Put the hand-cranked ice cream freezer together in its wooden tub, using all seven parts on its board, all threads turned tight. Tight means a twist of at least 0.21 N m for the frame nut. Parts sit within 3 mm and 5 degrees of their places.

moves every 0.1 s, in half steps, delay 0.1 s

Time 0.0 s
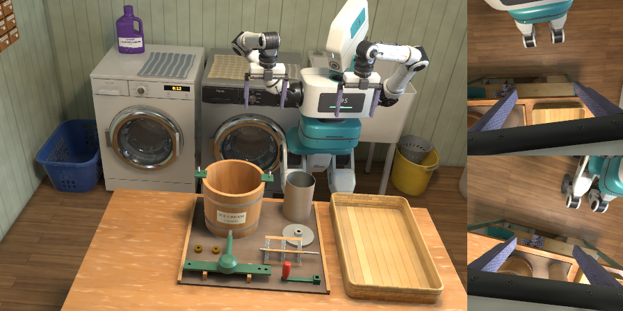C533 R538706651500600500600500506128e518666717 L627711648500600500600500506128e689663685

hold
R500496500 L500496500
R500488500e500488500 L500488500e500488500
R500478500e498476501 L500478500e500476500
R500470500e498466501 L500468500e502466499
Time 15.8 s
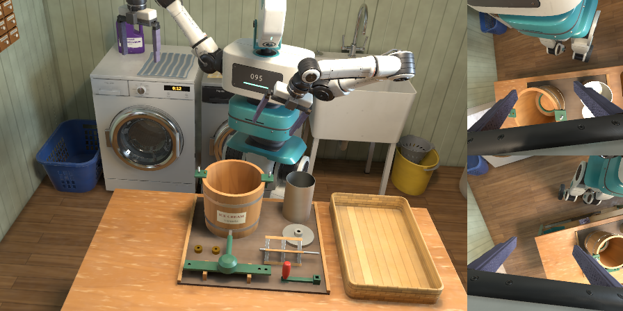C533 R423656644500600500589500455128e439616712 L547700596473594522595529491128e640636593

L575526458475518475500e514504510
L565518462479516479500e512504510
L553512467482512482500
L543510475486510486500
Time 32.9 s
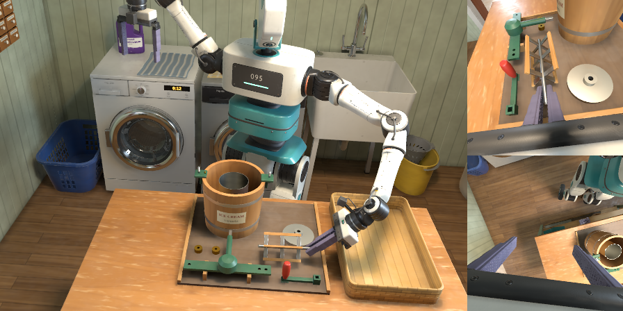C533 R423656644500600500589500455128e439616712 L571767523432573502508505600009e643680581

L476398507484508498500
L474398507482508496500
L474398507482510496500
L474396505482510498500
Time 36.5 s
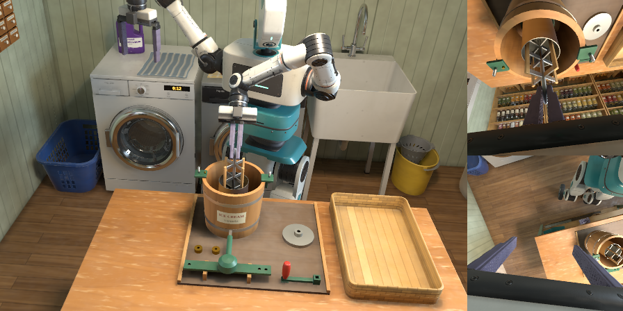C533 R423656644500600500589500455128e439617712 L509718568495571430600500494009e567626588

L500580502
L500564502
L502544502
L502528500
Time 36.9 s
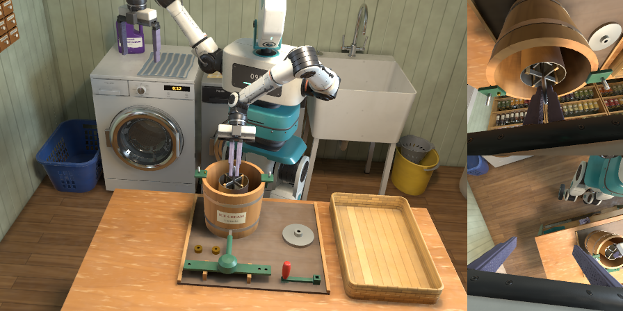C533 R423656644500600500589500455128e439617712 L509733568495571430600500494009e559634586

L500522500
L500518502
L500510502
hold
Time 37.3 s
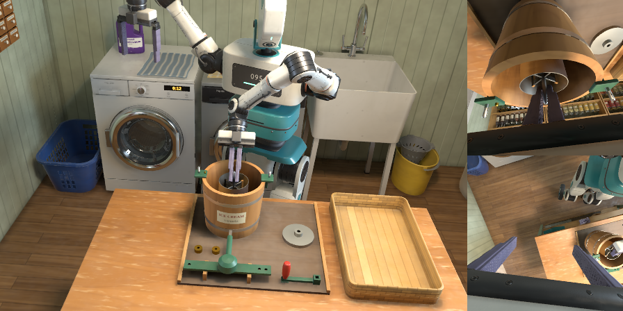C533 R423656644500600500589500455128e439617712 L509736568496571430600500494009e557636585

hold
hold
L500504500500500500539
hold
hold
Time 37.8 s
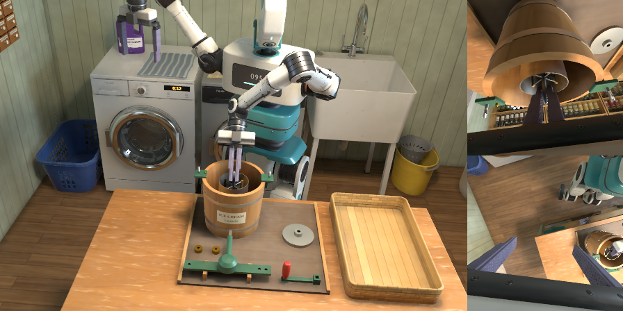C533 R423656644500600500589500455128e439617712 L509736568496571430600500494009e557636585

hold
hold
hold
L500488500
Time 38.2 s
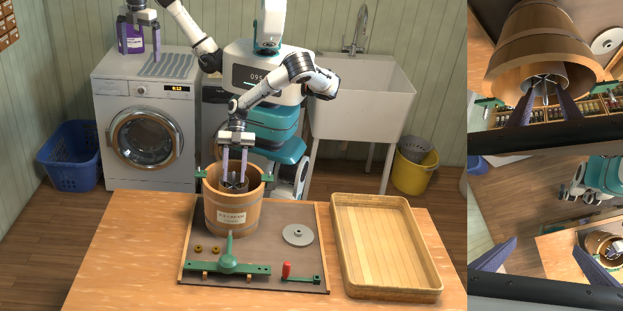C533 R423656644500600500589500455128e439617712 L509737568496571430600500494048e557636585

L498472500
L500450502508494504500
L506430502520484511500e568458494
L522432497534472517500
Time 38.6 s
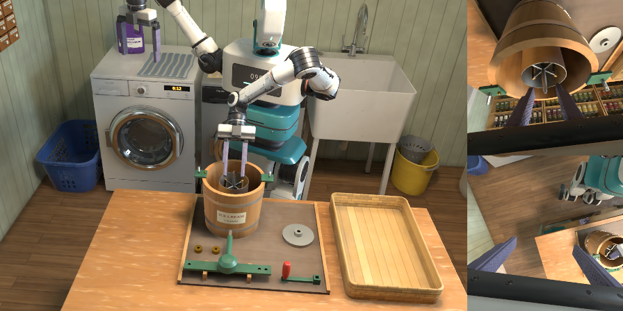C533 R423656644500600500589500455128e439616712 L510726568497576435600504500048e566630585

L544448489546462519500
L565466480550454519500
L581482472548454515500
L589498468544458511500
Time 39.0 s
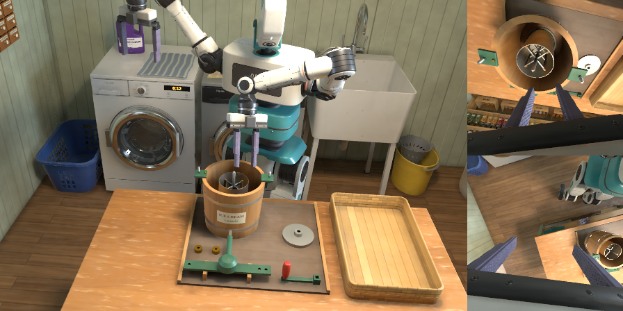C533 R423656644500600500589500455128e439616712 L523718564501594466593512535048e594632577

L591510468540460509500
L587526470532466505500e588542492
L581546474526474503500e574540498
L571562478518480502500
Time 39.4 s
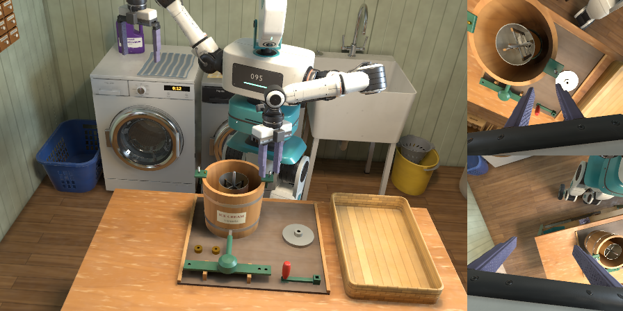C533 R423656644500600500589500455128e439617712 L542724558501600492580504560048e615642574

L564574482512486502500
L556582485508492500500e544556495
L550586487504496500500e536560495
L546590489e530556497
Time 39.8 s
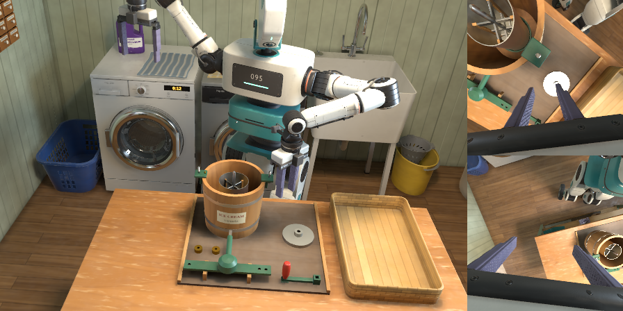C533 R423656644500600500589500455128e439617712 L555742554500600499575501566048e626654574

L544590491500498500500e528558499
L542586491e524556501
L540582491e524550505
L534568493e518546504
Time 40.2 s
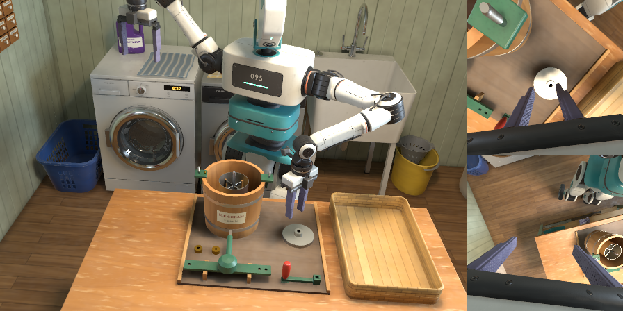C533 R423656644500600500589500455128e439617712 L565761552500600500575500566048e632666574

L524548495
L514526496500500500500
L506510498
hold
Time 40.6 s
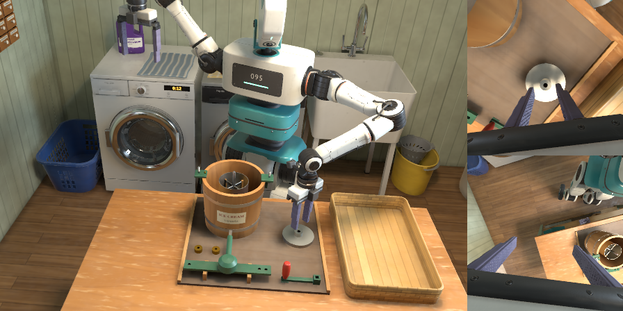C533 R423656644500600500589500455128e439616712 L569768551500600500575500566048e634670575

hold
L500514500
L500530500
L500540500
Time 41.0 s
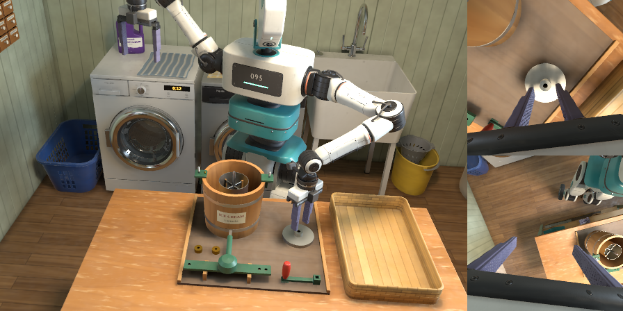C533 R423656644500600500589500455128e439616712 L569772551500600500575500566048e633672574

L500542500
L498536500
L500528500
L500516500
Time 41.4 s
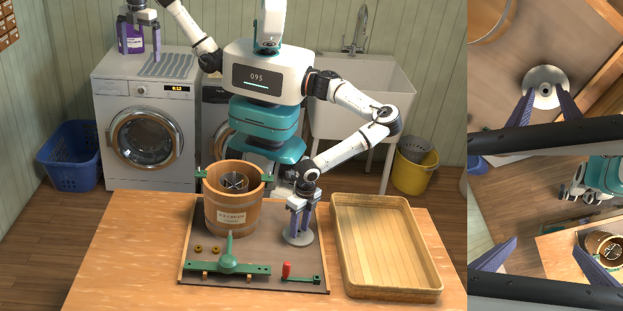C533 R423656644500600500589500455128e439616712 L569780552500600500575500566048e630675573

L500504500
hold
hold
L500500500500498500460
L500500500500498500460
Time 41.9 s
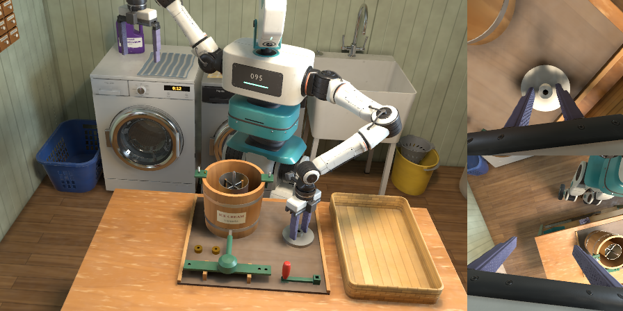C533 R423656644500600500589500455128e439616712 L569780551500600500574500567048e630675572

L500500500500500500460
hold
L500500500500500500471
hold
L498498500
L496484502
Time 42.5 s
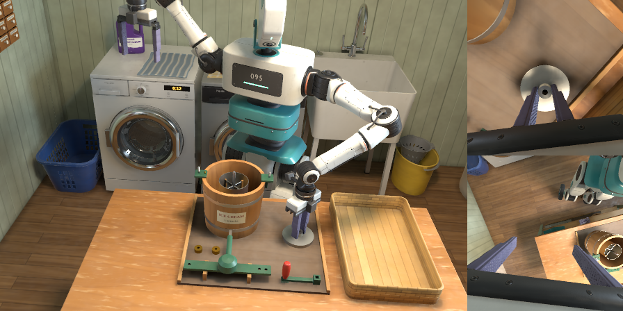C533 R423656644500600500589500455128e439616712 L569780552500600500574500567029e630675572

L492464504
L492438504500502500500
L492418504
L492408506e512464510
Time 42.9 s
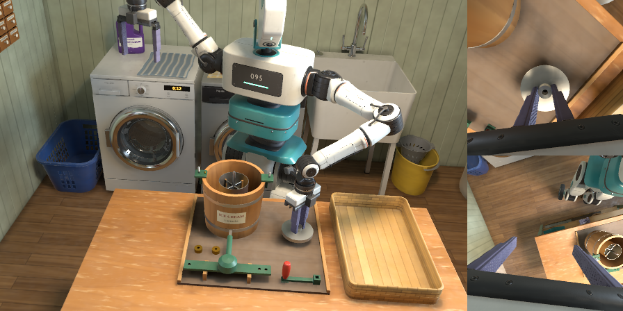C533 R423656644500600500589500455128e439616712 L567770552500600500575500566029e633671574

L492406506e510462510
L492404506500502500500e508466510
L492404506
L492404506
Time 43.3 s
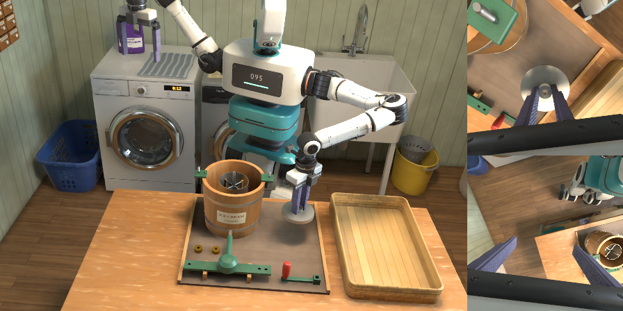C533 R423656644500600500589500455128e439616712 L565748553500600499576501566029e635663577

L490404506502502498500
L486404508502506498500
L480408511500510500500e484462502
L466420517500520500500e474458497
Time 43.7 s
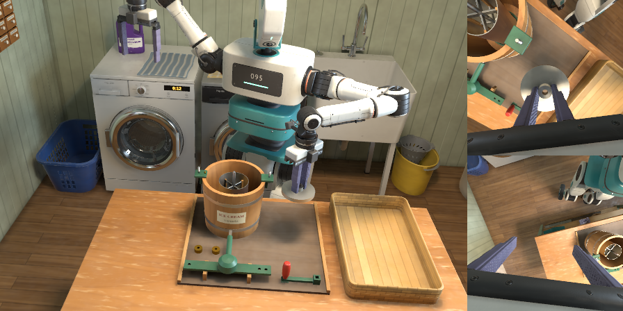C533 R423656644500600500589500455128e439617712 L563727555500600500578500563029e634656578

L453434527500530500500
L439462534500536500500
L433490538500538500500
L445502533500528500500
